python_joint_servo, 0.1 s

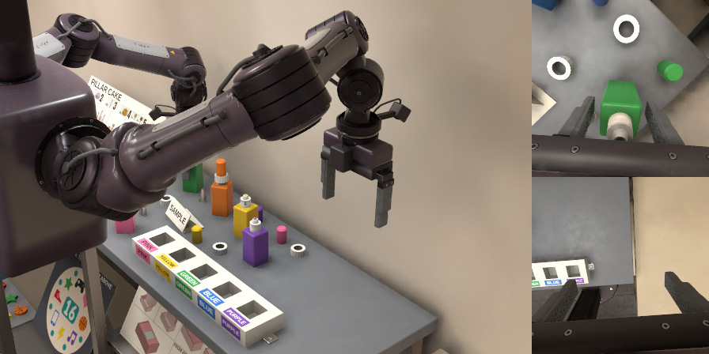R joints 146 50 -139 104 -82 31 131, 464 -320 308, 0 0 -100, 0 -100 0, 110. L joints 92 35 -124 52 -65 21 54, 603 376 57, 0 0 -100, 84 55 0, 64. Torso joints 805. Base. Camera -328 -1072 920, 56 69 -46, 78 -63 0
right.servo_j([2.557, 0.876, -2.419, 1.810, -1.432, 0.546, 2.284])
right.gripper.move(0.110)
left.servo_j([1.611, 0.614, -2.156, 0.900, -1.126, 0.366, 0.937])
left.gripper.move(0.064)
torso.move(0.805)
base.move(0.000, 0.000, 0.000)

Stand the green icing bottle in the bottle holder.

right.servo_j([2.556, 0.875, -2.419, 1.809, -1.431, 0.546, 2.284])
left.servo_j([1.609, 0.613, -2.155, 0.899, -1.124, 0.365, 0.938])
left.gripper.move(0.037)
